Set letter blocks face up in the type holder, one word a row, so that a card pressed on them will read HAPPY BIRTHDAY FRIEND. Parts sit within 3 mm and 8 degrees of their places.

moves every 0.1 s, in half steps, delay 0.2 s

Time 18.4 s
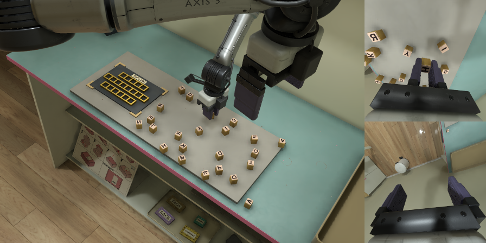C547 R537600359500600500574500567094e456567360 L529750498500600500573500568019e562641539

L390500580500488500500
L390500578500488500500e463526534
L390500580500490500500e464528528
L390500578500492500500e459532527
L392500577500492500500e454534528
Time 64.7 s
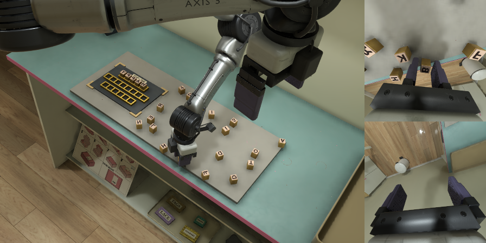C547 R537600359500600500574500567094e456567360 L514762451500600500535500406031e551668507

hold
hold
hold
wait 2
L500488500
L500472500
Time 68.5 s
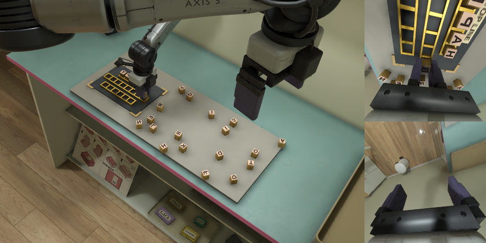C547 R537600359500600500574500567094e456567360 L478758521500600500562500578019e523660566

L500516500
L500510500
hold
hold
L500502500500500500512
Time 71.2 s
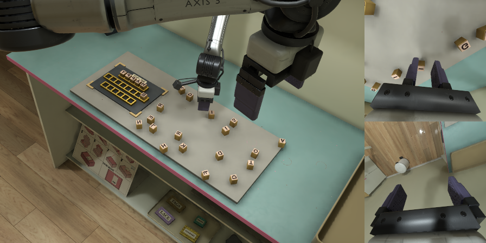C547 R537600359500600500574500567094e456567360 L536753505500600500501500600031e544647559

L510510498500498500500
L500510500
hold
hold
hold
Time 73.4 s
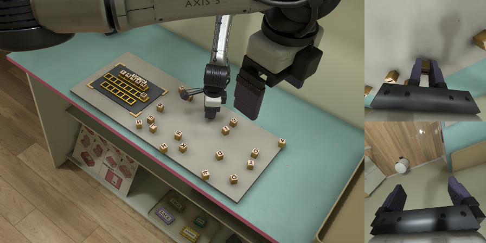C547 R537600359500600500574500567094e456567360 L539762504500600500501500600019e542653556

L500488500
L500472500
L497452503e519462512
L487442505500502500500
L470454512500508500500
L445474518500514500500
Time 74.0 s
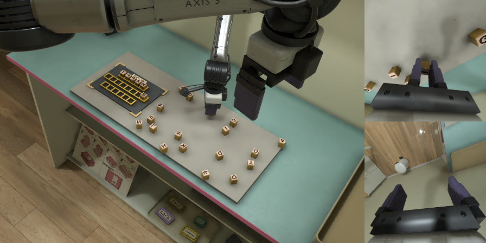C547 R537600359500600500574500567094e456567360 L538755504500600500501500600019e545646558

L418490525500520500500
L401498532500524500500
L388500537500530502500
L382500539500536502500
L381500537500540500500
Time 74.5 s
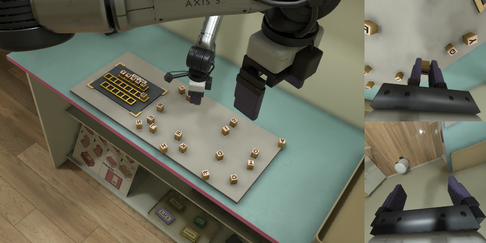C547 R537600359500600500574500567094e456567360 L519750510500600500518500598019e541645564

L381502537500540500500e460526514
L383500536500536500500e458528513
L388500537500532500500
L399500534500526502500
L416502528500520502500
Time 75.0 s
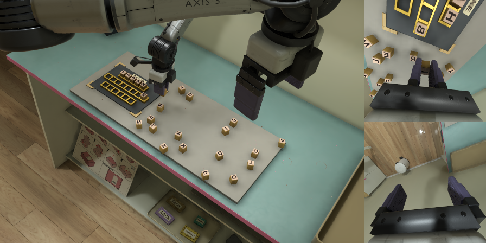C547 R537600359500600500574500567094e456567360 L485750521500600500553500585019e529652568

L445506518500512500500
L466514511500508500500
L485526504
L496534501
L500528500
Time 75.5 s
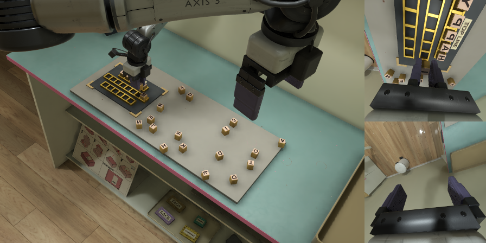C547 R537600359500600500574500567094e456567360 L472752526500600500562500579019e520657569

L502518500
L502510500
hold
L500500500
hold
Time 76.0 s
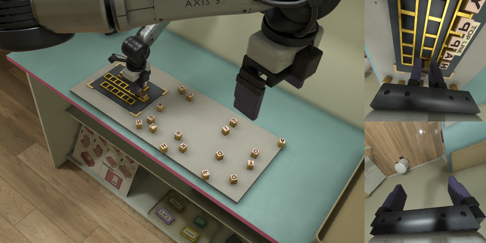C547 R537600359500600500574500567094e456567360 L472757526500600500562500579019e519659568

hold
L500506500
L500512500
L500516500
L500516500
L500510500
hold
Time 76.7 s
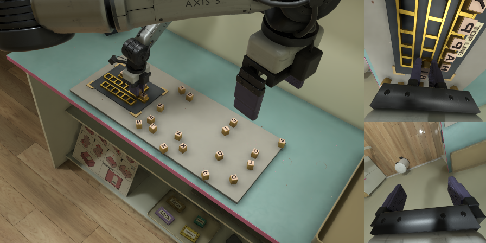C547 R537600359500600500574500567094e456567360 L472760526500600500562500579019e518661568

hold
L500500500500500500512
hold
hold
hold
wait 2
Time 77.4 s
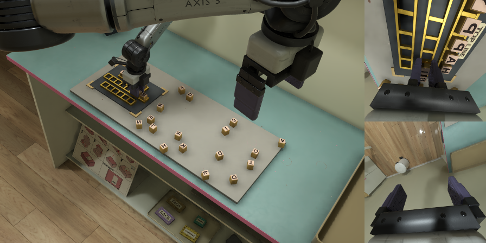C547 R537600359500600500574500567094e456567360 L472761526500600500562500579031e518661568

L500494500
L500480500e511492501
L505470495500504500500e519488501
L513464486500512500500e524488498
L523472469500526500500e529494486
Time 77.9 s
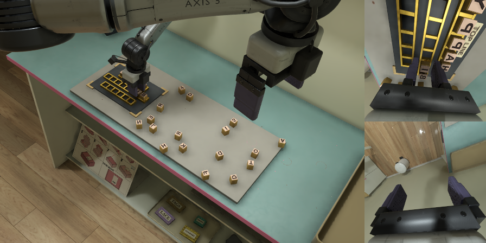C547 R537600359500600500574500567094e456567360 L472757526500600500563500578031e520659568

L539486451500544500500e538506470
L554498428500558500500e546516455
L566500413500568500500e553520443
L575500404500574500500e557516434
L575500400500576500500e558512427
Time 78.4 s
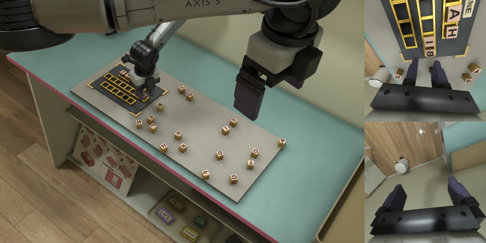C547 R536600359500600500574500567094e456567360 L485753508500600500592500539031e531661559

L575500400500576500500e555510426
L576500402500576500500e553508424
L570500410500572500500e549502427
L560500421500564500500
L545502441500550500500
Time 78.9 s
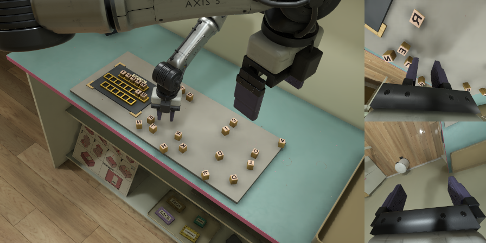C547 R537600359500600500574500567094e456567360 L504753483500600500596500472031e545663540

L529504461500534500500
L516506481500518500500
L507510494
L500510500
L498504500500500500500
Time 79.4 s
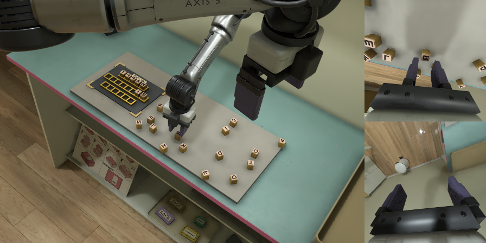C547 R537600359500600500574500567094e456567360 L510755476500600500588500452031e549663531

hold
hold
hold
L500508498500502500500
L500518498
L498526499
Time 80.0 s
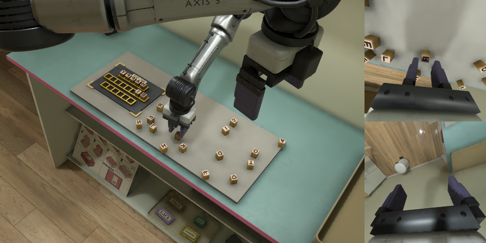C547 R537600359500600500574500567094e456567360 L510756475500600500587500451031e549664531

L500530500
L500524502
L500516500
hold
hold
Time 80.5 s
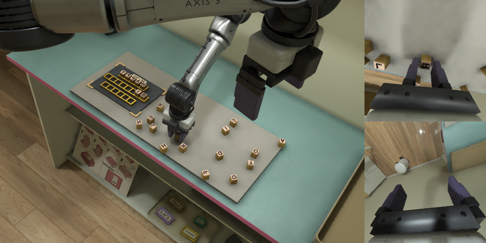C547 R537600359500600500574500567094e456567360 L510762475500600500587500451031e547667529

hold
L500500500500500500469
L500500500
hold
hold
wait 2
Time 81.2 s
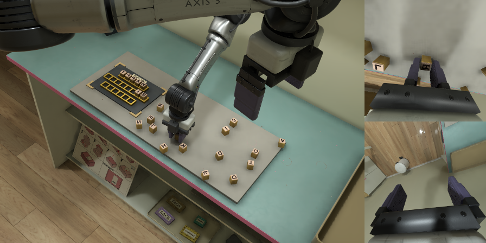C547 R537600359500600500574500567094e456567360 L510762475500600500587500451020e547667529

hold
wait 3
L500486500
L500468500500502500500
L497448505500506500500
L491440513500512500500
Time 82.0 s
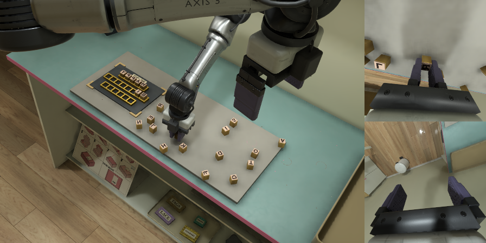C547 R537600359500600500574500567094e456567360 L510758475500600500587500450019e548665530

L478456528500528500500
L464478546500546500500
L445494566500564500500e502492514
L434500581500574500500
L428500589500578500500
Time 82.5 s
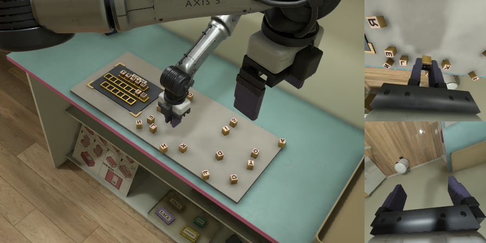C547 R537600359500600500574500567094e456567360 L502750485500600500566500425019e550660535

L425500594500578500500
L423500594500578500500
L423500594500580500500e482514509
L425500594502580500500
L430500588502578500500
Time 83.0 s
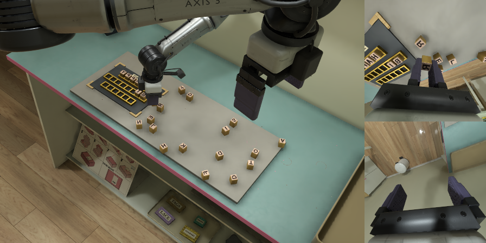C547 R537600359500600500574500567094e456567360 L483750510500600500499500400019e546662540

L437500578500572502500
L449502565500562502500e471516516
L466508544500544500500e473512515
L476514529500528500500
L490526511
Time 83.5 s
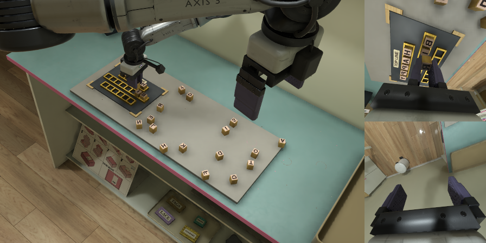C547 R537600359500600500574500567094e456567360 L468750529500600500443500418019e539667543

L499532502
L500528500
L500520500500500500500
hold
hold
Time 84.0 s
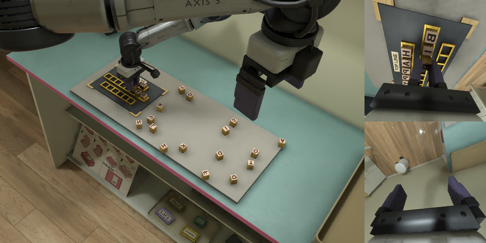C547 R537600359500600500574500567094e456567360 L467757530500600500438500421019e537670541

hold
L500506500
L500514500
L498516500
L500516500
L500510500
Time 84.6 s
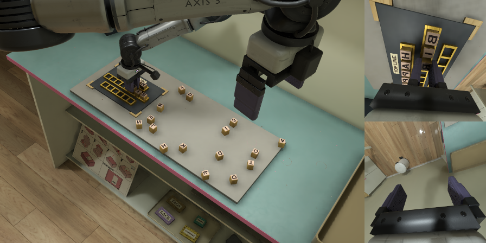C547 R537600359500600500574500567094e456567360 L467759530500600500438500421019e536671540

hold
hold
L500500500500500500512
hold
hold
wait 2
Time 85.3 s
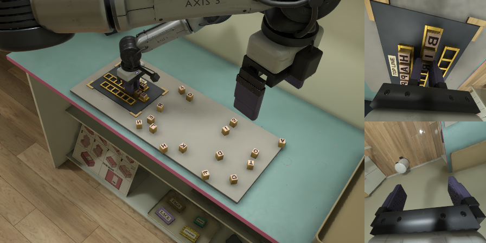C547 R537600359500600500574500567094e456567360 L466761530500600500438500421023e535671540

hold
L500494500
L500480500
L505470497
L515464488
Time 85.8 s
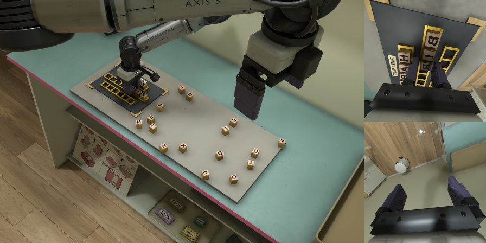C547 R537600359500600500574500567094e456567360 L466759530500600500438500421031e536670541

L533472475500498500500
L554486459500496500500
L574498444500492500500e548470479
L590500431500490500500
L598500425500490500500
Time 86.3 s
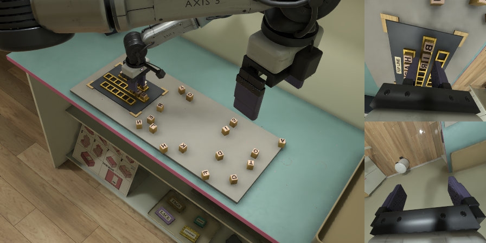C547 R537600359500600500574500567094e456567360 L475753524500600500440500420031e545664539

L600500423500488500500
L600500423500486500500
L602500422500482500500
L602500422500480500500e537466468
L602500422500480500500e534468464
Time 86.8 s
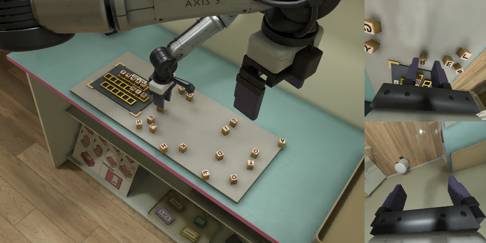C547 R537600359500600500574500567094e456567360 L501753504500600500450500414031e557653533

L602500422500478498500e530472465
L600500425500478500500
L600500423500480500500
L602500422500480500500
L600500423500482500500
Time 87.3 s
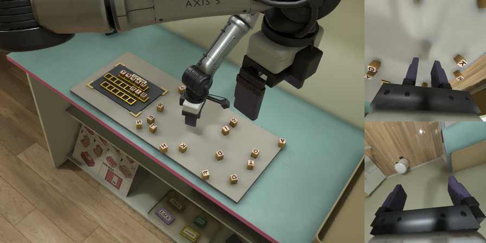C547 R537600359500600500574500567094e456567360 L530753481500600500469500405031e564646524

L600500423500484500500
L600498423500486498500
L600498423500488498500
L593500429500492500500
L581500438500494500500
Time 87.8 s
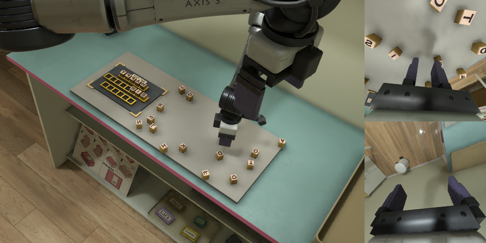C547 R537600359500600500574500567094e456567360 L557753460500600500483500401031e568643510

L560500453500494500500
L540504471
L521508484
L507510494e498504484
L502508500
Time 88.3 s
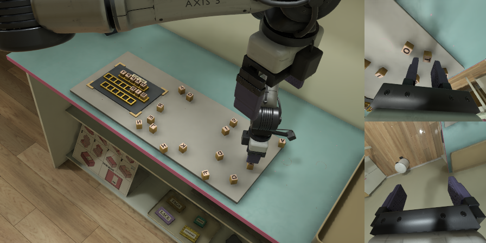C547 R537600359500600500574500567094e456567360 L571754449499600500487500401031e568645501

L500504500
hold
hold
hold
L500508502
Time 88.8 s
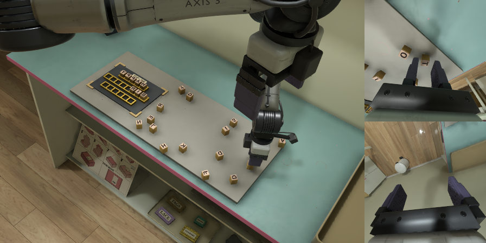C547 R537600359500600500574500567094e456567360 L571755449500600500487500401031e568645500

L500516502
L500526500
L500528498
L500524498
L500516500
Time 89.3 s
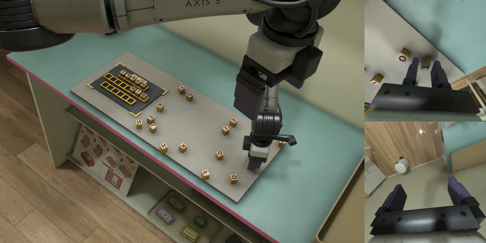C547 R537600359500600500574500567094e456567360 L572760449500600500487500401031e566648498

hold
L500502500
hold
L500500500500500500469
L500500500
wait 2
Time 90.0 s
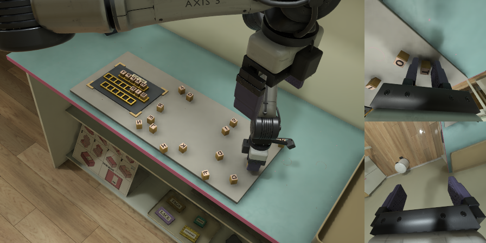C547 R537600359500600500574500567094e456567360 L572762449500600500487500401031e565650497

hold
hold
hold
hold
L500486500
L498468500
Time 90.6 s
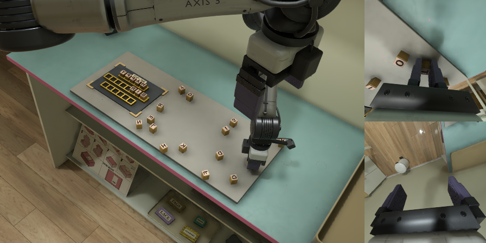C547 R537600359500600500574500567094e456567360 L572762449500600500487500401019e565650497

L495448505500496500500
L487440512500490500500
L464454528500476500500
L441478544500460500500
L416496565500446502500
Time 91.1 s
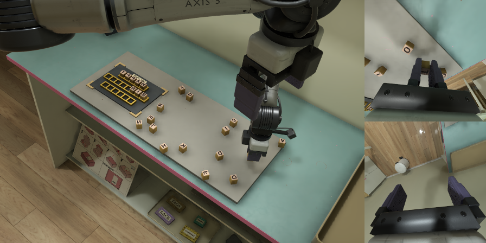C547 R537600359500600500574500567094e456567360 L568750451500600500496500400019e569642505

L402500577500434502500e487508569
L395502581500428500500e481514571
L393502581500428500500
L391502582500426500500
L393500583500426500500
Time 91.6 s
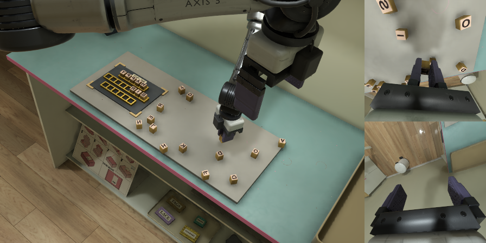C547 R536600359500600500574500567094e456567360 L540749473500600500557500418019e565645524

L391500582500426500500
L393500583500426502500
L393502581500426502500
L393502583500428500500e454522553
L391500582500428500500e449522552
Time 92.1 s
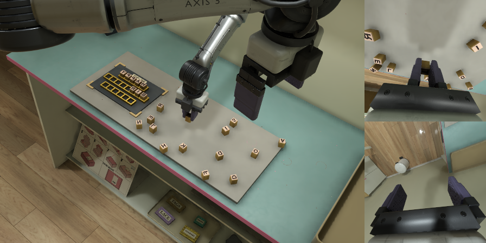C547 R537600359500600500574500567094e456567360 L515749493500600500594500465019e554651542

L393500581500426500500e446522553
L393500581500426500500e439522553
L391500582500426500500e433520554
L393500583500428500500e429516553
L395500581500428500500e427514552
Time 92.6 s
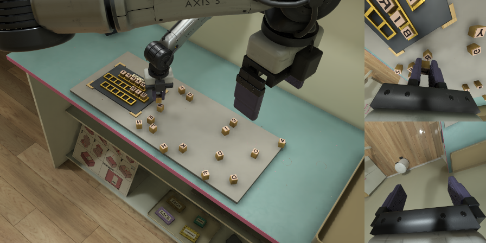C547 R537600359500600500574500567094e456567360 L486749515500600500595500531019e539657556

L405500572500436500500e431508547
L419502562500446500500e439506536
L445506543500460500500
L466514527500476500500
L487526512500488500500
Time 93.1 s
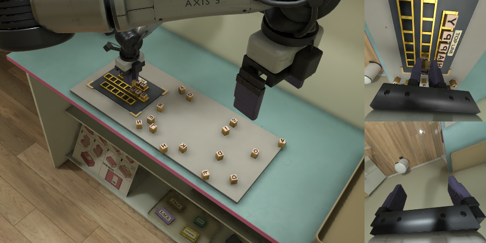C547 R536600359500600500574500567094e456567360 L462750533500600500564500577019e523659567

L497534503
L500528500
L500518498
L500510500
hold
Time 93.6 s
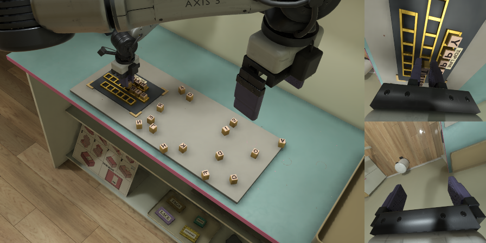C547 R537600359500600500574500567094e456567360 L461757534500600500562500579019e519662566

hold
hold
L500506500
L500512500
L500516500
L500516500
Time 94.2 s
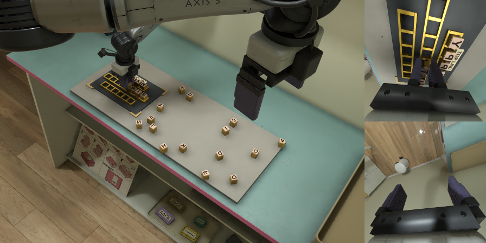C547 R537600359500600500574500567094e456567360 L461758534500600500562500579019e518663566

hold
hold
hold
L500500500500500500512
hold
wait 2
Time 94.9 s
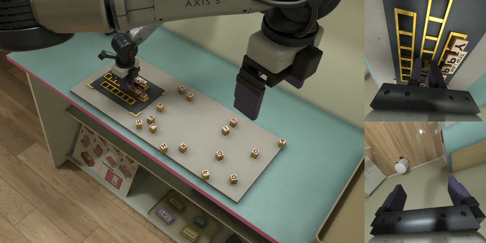C547 R537600359500600500574500567094e456567360 L461760534500600500562500579022e517664565

hold
hold
L500498500
L502486500
L501472498500502500500
L507466488500512500500
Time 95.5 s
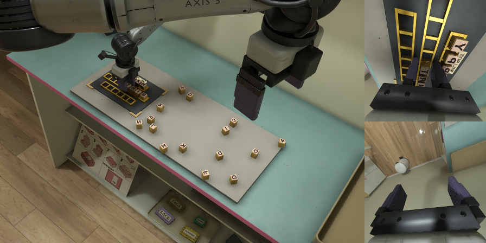C547 R537600359500600500574500567094e456567360 L462758534500600500562500579031e518663566

L514468474500524500500e530496488
L530480449500542500500
L541494425500558500500
L552502404500570500500
L557502392500578500500e555526426
